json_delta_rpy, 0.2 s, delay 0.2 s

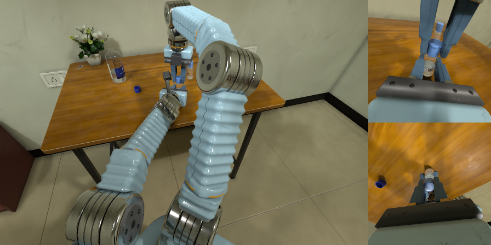R 334 -604 782, 1 0 -100, -95 -31 -1, 25. L 335 -606 734, 31 -91 -26, -95 -32 0, 28. Camera 12 -74 1161, 35 -61 -71, -87 -49 0

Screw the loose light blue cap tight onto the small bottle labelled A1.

{"right": {"position": {"x": -0.4, "y": -0.5, "z": 0.2}, "rotation": {"roll": -0.1, "pitch": 0.1, "yaw": -5.0}, "grip": 0.00}, "left": {"grip": 0.00}}
